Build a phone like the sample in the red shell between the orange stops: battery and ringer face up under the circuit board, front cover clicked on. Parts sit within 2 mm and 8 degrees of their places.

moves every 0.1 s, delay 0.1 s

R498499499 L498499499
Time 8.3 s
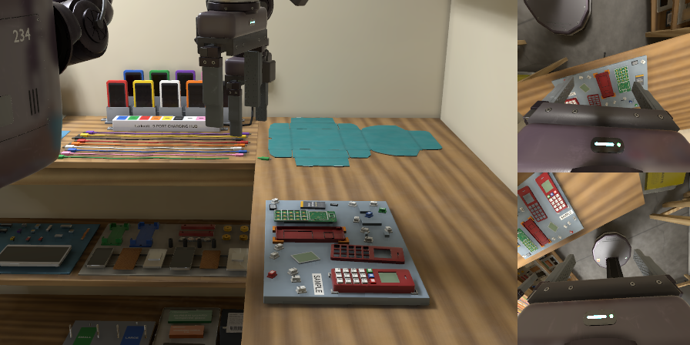C519 R493550457500600500463500407110e414465426 L496577544500600500537500593110e436487586

B500504501
L499499500 B500513504
B501524509
L500501504 B501535513
B501543515
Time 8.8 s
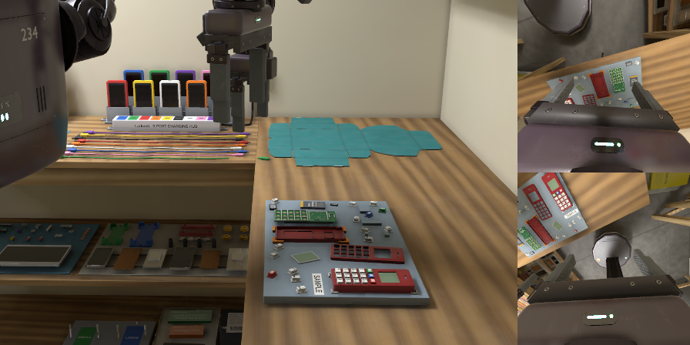C519 R495550465500600500465500406110e417465431 L497577552500600500535500593110e437487591

B502546516
B502544516
B501540514
R497499495 B501532511
B501521507
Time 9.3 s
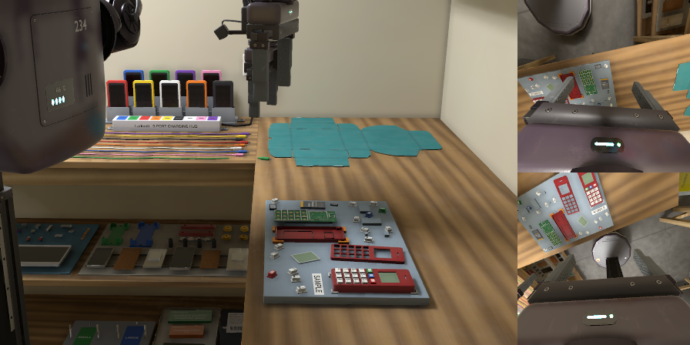C519 R506550496500600499470499404110e429465455 L503578583500600499530501595110e440487616

B500509504
hold
hold
hold
hold
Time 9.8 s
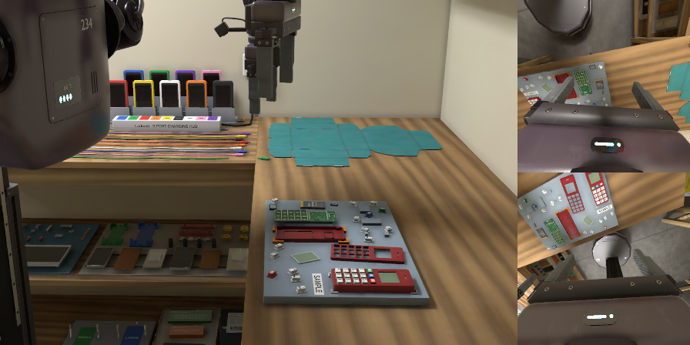C519 R507550498500600500471500404110e431465461 L503577586500600500529500596110e440487622

hold
hold
hold
hold
hold
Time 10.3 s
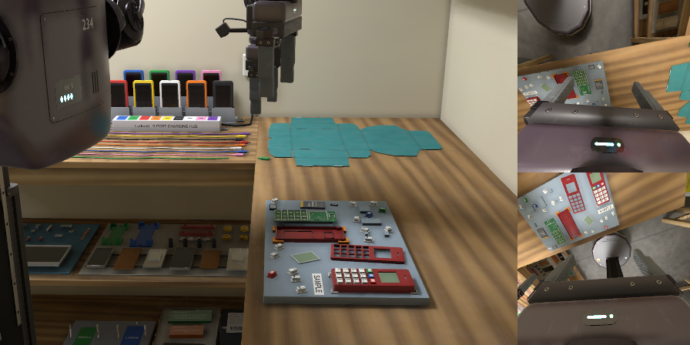C519 R507550500500600500471500404110e432465461 L503577587500600500529500596110e440487622

hold
hold
L499500501499500500500
L500500502498500499500
L500501502498500499500e498507506
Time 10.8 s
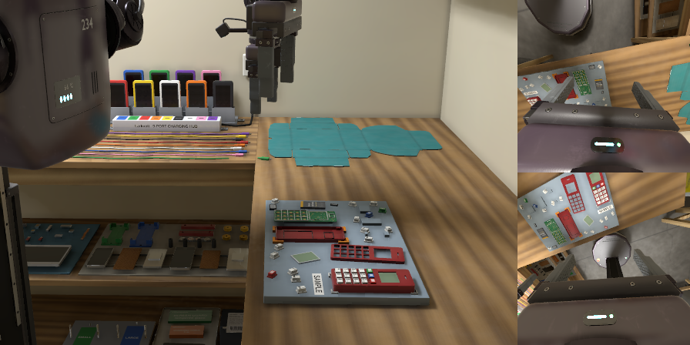C519 R507550500500600500471500404110e432465461 L503577587500600499529501596110e440487623

L500502503497500499500e498511508
L501503504496501498500e496513509
L501505505495501498500e496514510
L500506504494501499500e496517511
L501508503494502498500e496521512
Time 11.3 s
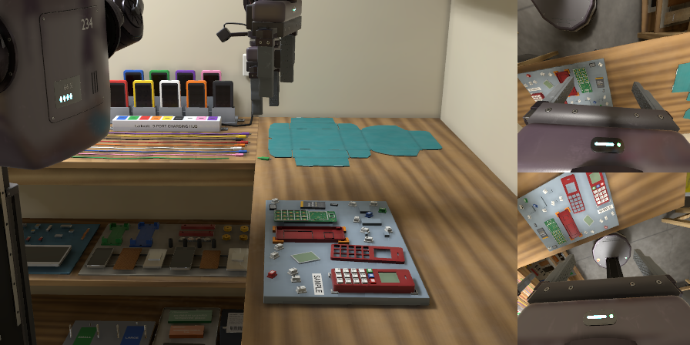C519 R507550500500600500471500404110e432465461 L505580590502600491530508595110e437493627

L502510501494503498500e498523512
L502512499493505498500e500525512
L502514497493506498500e501528512
L502515494493507498500e504529510
L503516490493508498500e506530509
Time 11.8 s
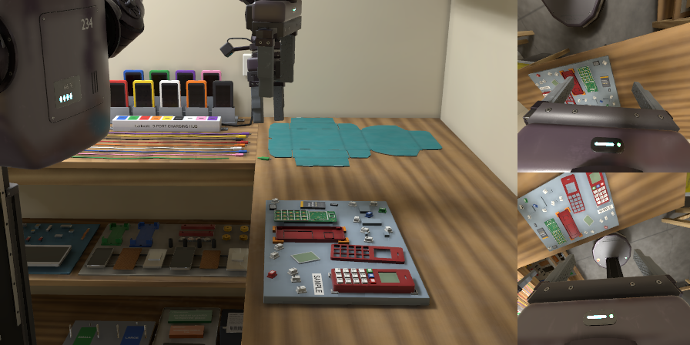C519 R507550500500600500471500404110e432465461 L506587590504597477539520590110e435506634

L504517487493510498500e510532508
L504518484493512498500e513530506
L505518482494513498500e517527503
L505517480496514497500e519526501
L506515478497515496500e521522498
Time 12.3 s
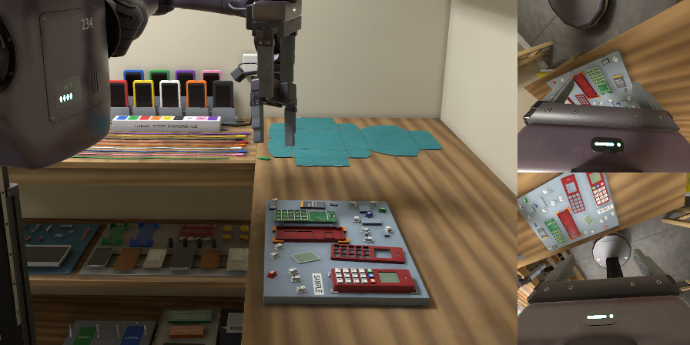C519 R507550500500600500471500404110e432465461 L509597581501593464558529576110e441522637

L506514477498517496500e525519497
L506513478499518497500e527516495
L507510480500518496500e528511493
L506510483502518496500e526508492
L508507485503518495500e526505491
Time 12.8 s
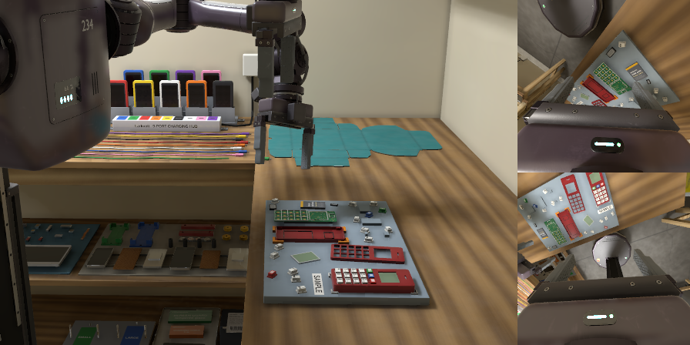C519 R507550500500600500471500404110e431466461 L514605570494593463582526551110e454532635

Re504500502 L508505489505518495500e526499489
L509503493506518495500e524495489
L512501497508519494500e524490488
L511500500508516495500e521488488
L510498503508514495500e517488489
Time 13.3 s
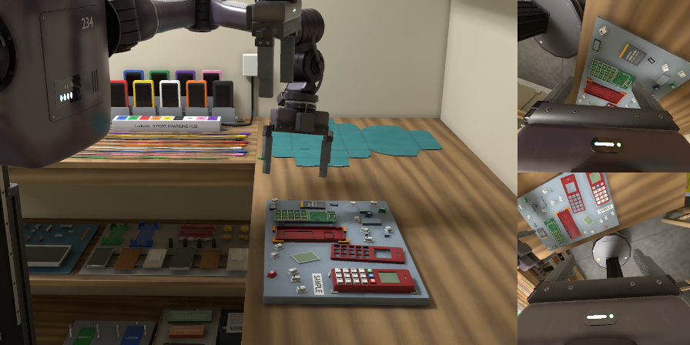C519 R507550500500600500471500404110e432465461 L519608566492596475597513522110e467531629

L510496506508513495500e514486490
L510495508508511496500e513485490
L510494509508509496500e510486492
L509494509507508496500e509486491
L508494509506507497500e507489493
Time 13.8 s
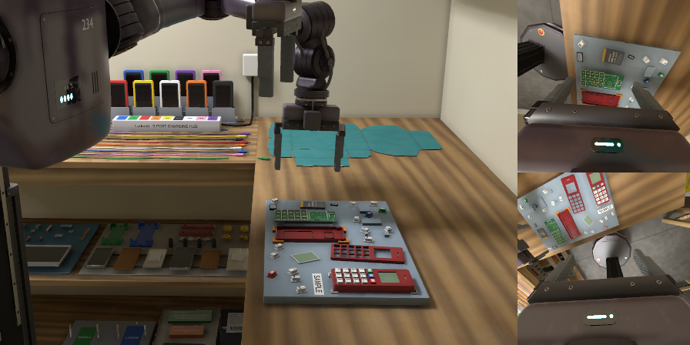C519 R507550500500600500471500404110e431465461 L526606570497600491600503501110e474523624

L507494508506506498500e506490494
L505495507505504498500e505491494
L503496505503503499500
L501497503502502499500
hold
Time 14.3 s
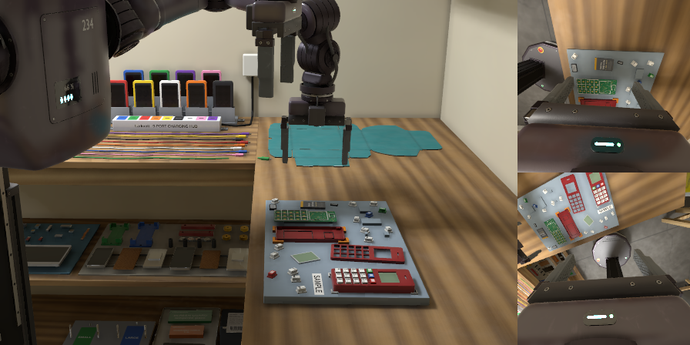C519 R507550500500600500471500404110e431465461 L529603574499600499600501492110e476518622

hold
hold
hold
L498499499
L497498499
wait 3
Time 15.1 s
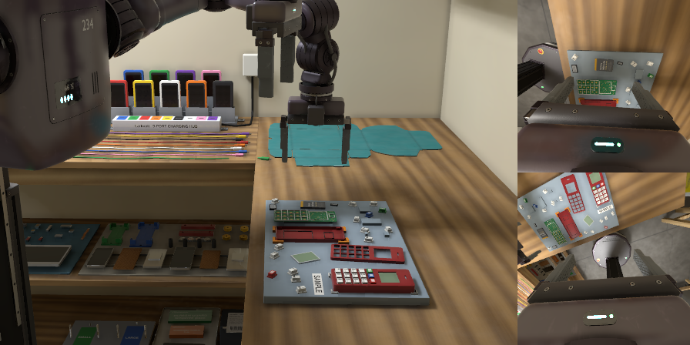C519 R507550500500600500471500404110e431465461 L529603574500600500600500492110e476518622

R492498496
R483496493
R470492487
R459489482
R451487479e467490469
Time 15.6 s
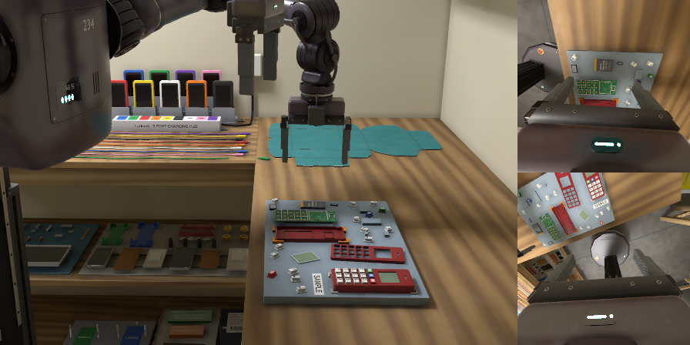C519 R498548496500600500471500404110e425462457 L529603574500600500600500492110e476518622

R447487477e470495458
R446487476e473501453 L499499499
R446487475e476508451 L499501499500500500460
R446487476e479514451 L499508499500500500460
R446487477e482518454 L499518500500500500460
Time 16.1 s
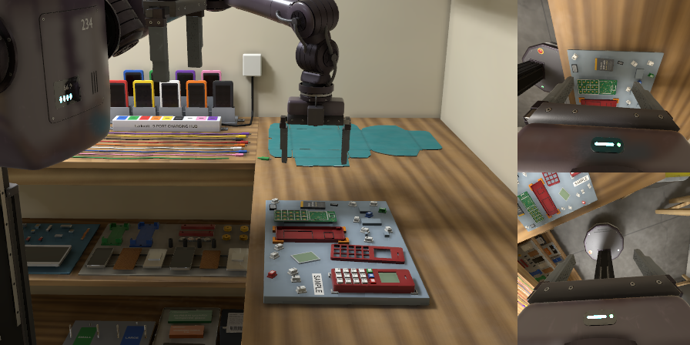C519 R469541483501600500472500404110e407461433 L529604574500600500600500492110e476518622

R449487478e484519460 L499530500500500500460
R455489480e486518467 L499538500500500500464
R467492486e491514479 L499532499
R479495492e496508489 L499520499e505510498
R489497496e500503496 L499509500e502508500
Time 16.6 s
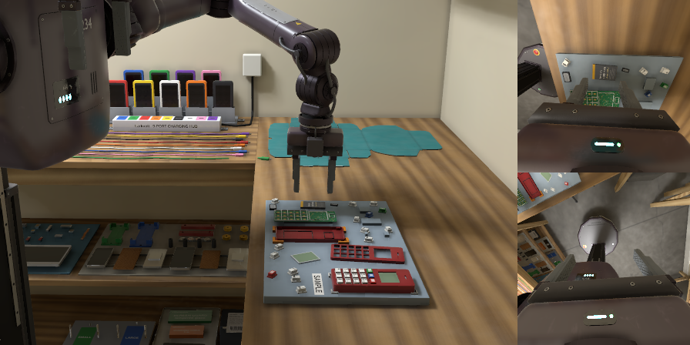C519 R447536473501600500471500404110e397472411 L529620574499600500600501492057e479521620

Re502500500
hold
hold
hold
hold
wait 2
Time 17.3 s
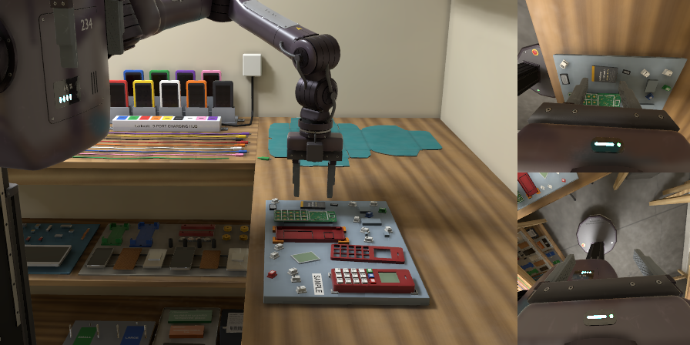C519 R445535473500600500471500404110e397472410 L529622574500600500600500492057e479524620

R497499499
hold
R498500499
hold
hold
L499504500
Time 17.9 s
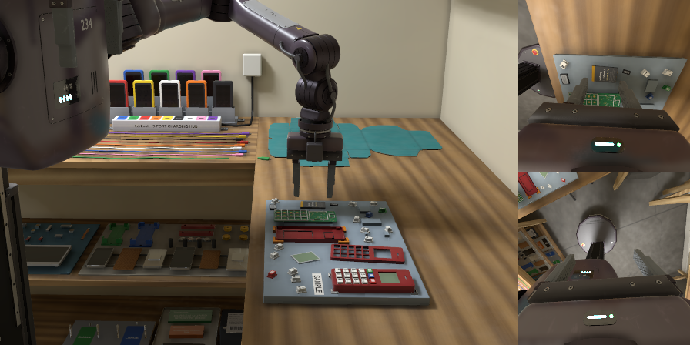C519 R445535473500600500471500404110e397473410 L529622574500600500600500492057e479524620

L499508500
L499510500
L499510500
L499508500e503507498
L499505500500499499492e500507501
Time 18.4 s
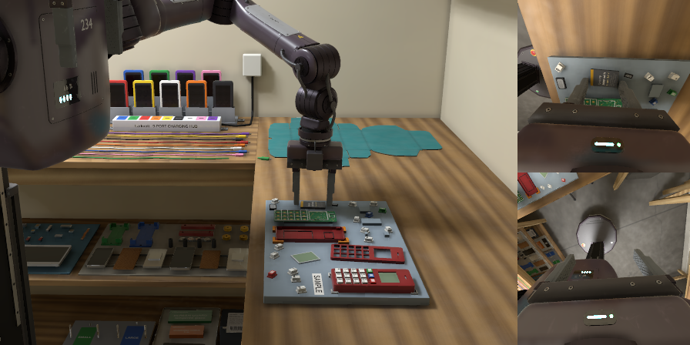C519 R445535473500600500471500404110e397473410 L529626574499600500600501492057e480525619

Le501504499
L499499499500500500500
hold
L499498499
L499492499
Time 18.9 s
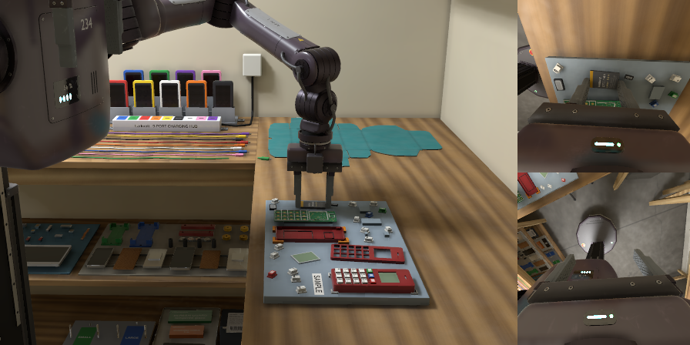C519 R445535473500600500471500404110e397472410 L529628574500600500600500493052e480527619

L499486499500502500500
L498486496500509500500
L496489492500519500500
L495493486500533500500
L494497482501545500500
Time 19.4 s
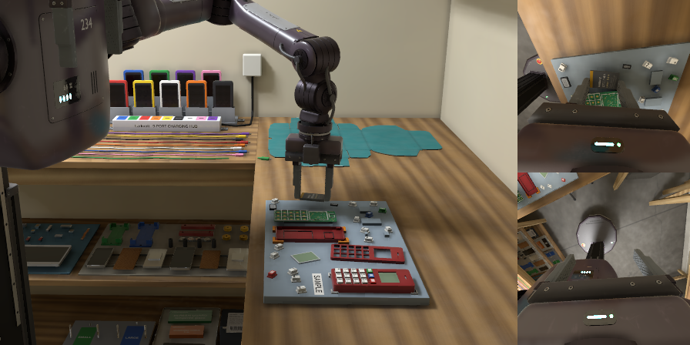C519 R445535473500600500471500404110e397472410 L528622572500600499596500471051e480525620

L494499480500550499500e511493488
L494499479500552500500
L493499480500552500500
L493499480500552500500
L493499480499552500500
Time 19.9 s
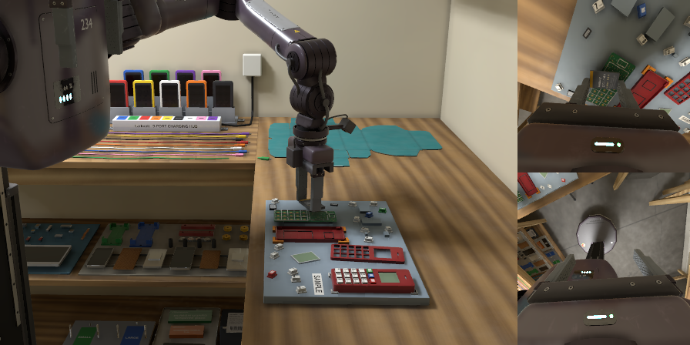C519 R445535473500600500471500404110e397472410 L525622561500600500529500404051e485522615

L493499479499552500500
L493499479500552500500
L493499480500552500500
L494499480500552500500
L494499480499552500500e509503488
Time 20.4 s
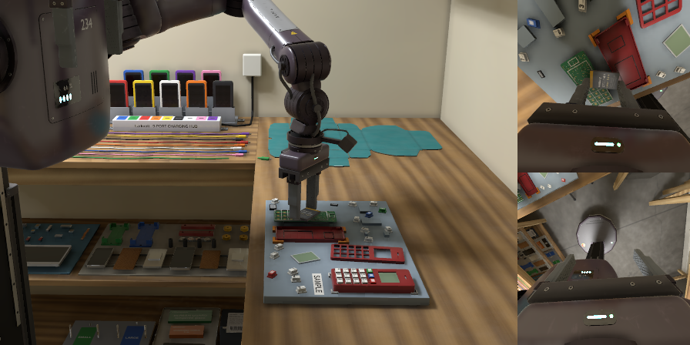C519 R445535473500600500471500404110e397472410 L522622549500600500435500424051e490520608

L493499480499550500500
L494500482500546500500
L496501486500535499500
L497503491499522500500
L497506497500511500500
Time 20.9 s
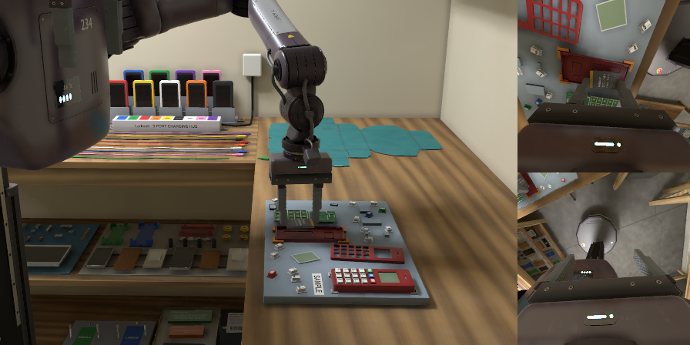C519 R445535473500600500471500404110e397472410 L519623540500600500400500496051e494519601

L498508500
L499507500
L500505500
hold
hold
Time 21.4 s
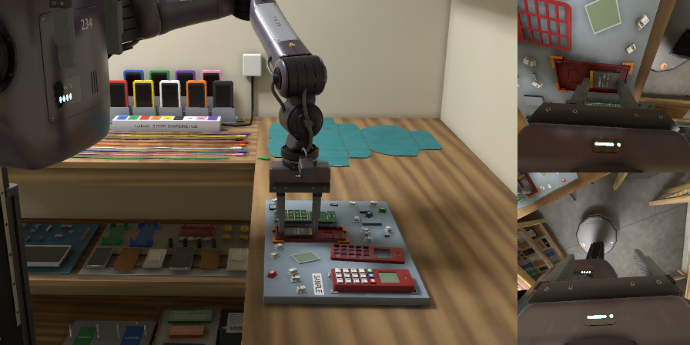C519 R445535473500600500471500404110e397472410 L519626540500600500400500502051e495520599

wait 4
L499499501
hold
L499499500
hold
hold
L499501499
L499503499500500500504
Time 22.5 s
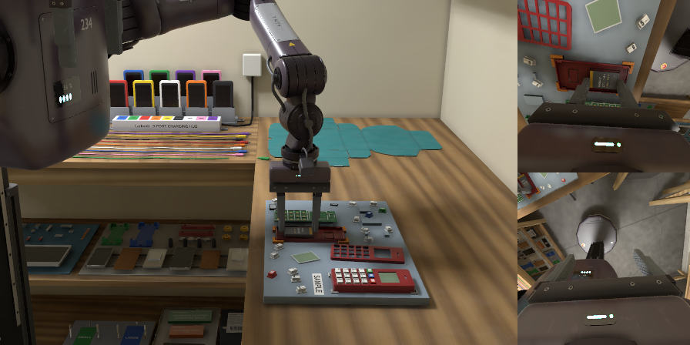C519 R445535473500600500471500404110e397472410 L519626540500600500400500502051e495520600

hold
hold
L499499500
hold
hold
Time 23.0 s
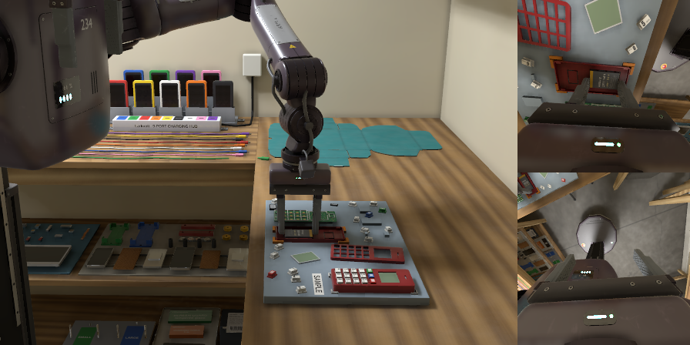C519 R445535473500600500471500404110e397472410 L519627540500600500400500502056e496521599

L499498500
L499493500
L498487501500500500465
L496487510
L492490521500499500500
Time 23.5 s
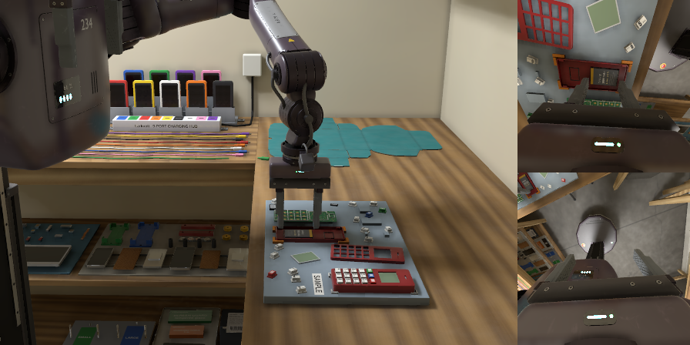C519 R445535473500600500471500404110e397472410 L519624540500600500400500502055e495520600

L486494537e476508535
L482498550500498500500
L481500555
L482499551500499500500
L486499536
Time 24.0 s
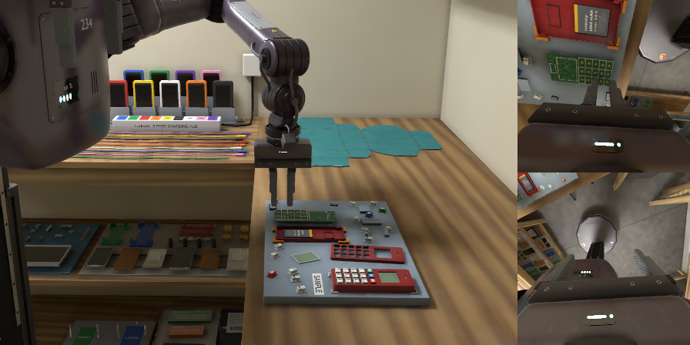C519 R445535473500600500471500404110e397472410 L511622564500600499400500499020e478524621

L490500522501499500500
L495500509
L499499502
hold
hold
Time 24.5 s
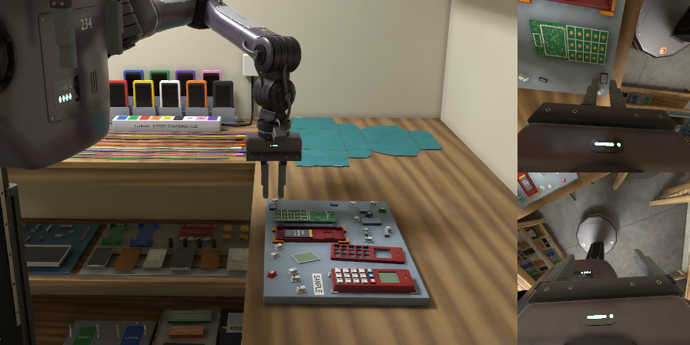C519 R445535473500600500471500404110e397472410 L508622573500600500400500498020e467529629

L498507500
L498515500
L499514499e506505497
L500508499500500500492e503505499
L499503499
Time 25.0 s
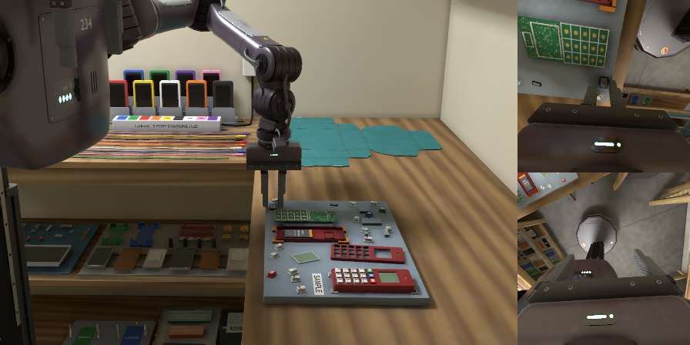C519 R445535473500600500471500404110e397472410 L508627573500600500400500498020e468530628

hold
hold
hold
hold
L499498500500500500497
L499493500
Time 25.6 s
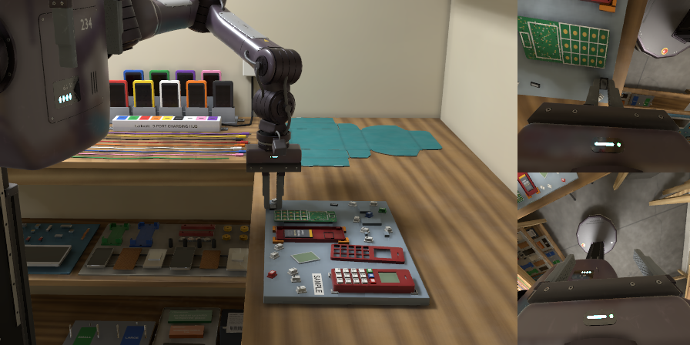C519 R445535473500600500471500404110e397472410 L508628573500600500400500498014e468530628

L500487499500498500500
L502486495500491500500
L504489492500481500500
L509493486500466500500
L512498482501455500500
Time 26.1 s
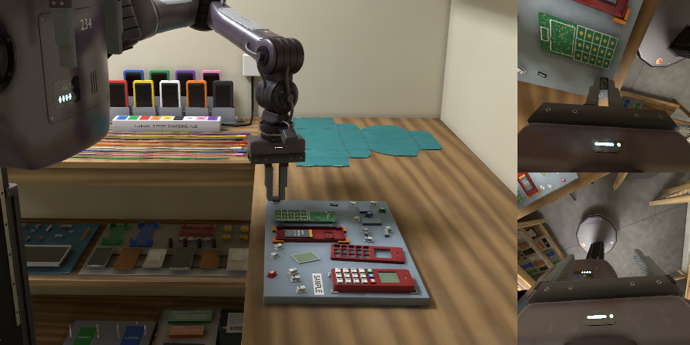C519 R445535473500600500471500404110e397472410 L510622571500600499403500476014e469529628

L514500479501450500500e526493481
L514499478500448500500e523494482
L514498478500447499500e521497482
L513499479500447499500e519499483
L514499479500447500500e519500482
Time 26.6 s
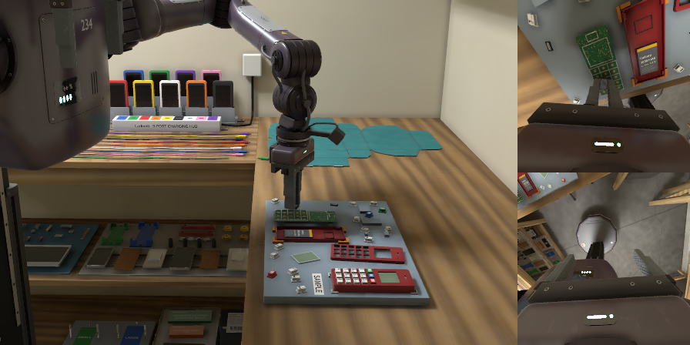C519 R445535473500600500471500404110e397473410 L518622559500600500466500406014e481527618

L514499479500447500500e519501480
L514499479500447499500e517502480
L514499479500447499500e516503480
L514499479500447500500e516502478
L514499479500448500500e515496478
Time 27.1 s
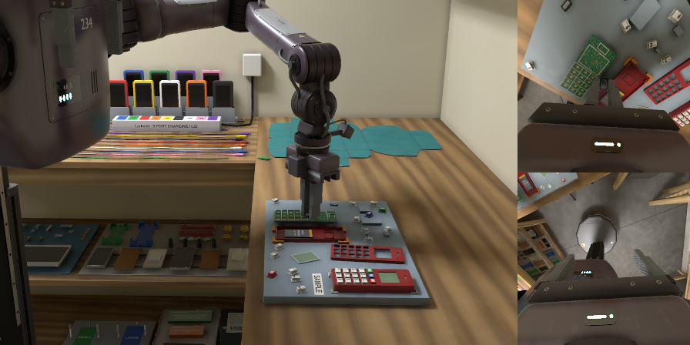C519 R445535473500600500471500404110e397472410 L527622547500600500562500422014e491528608

L514499480500450499500e514499477
L513499481500453499500e512499479
L508502487500465500500e509497483
L505503492500478500500e506499488
L502505496500489500500
